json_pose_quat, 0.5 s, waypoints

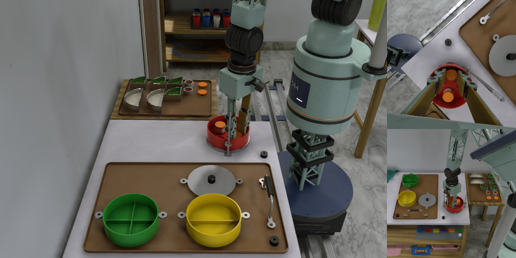R 531 197 63, 0 0 -100, 95 32 0, 37. Base. Camera 1088 1148 867, -31 -75 -59, -92 38 0
{"arm": {"position": [0.531, 0.197, 0.063], "rotation": [0.000, -0.583, -0.813, 0.000], "gripper": 0.037}, "base": [0.000, 0.000, 0.000]}

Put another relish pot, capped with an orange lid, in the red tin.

{"arm": {"position": [0.531, 0.197, 0.062], "gripper": 0.052}}
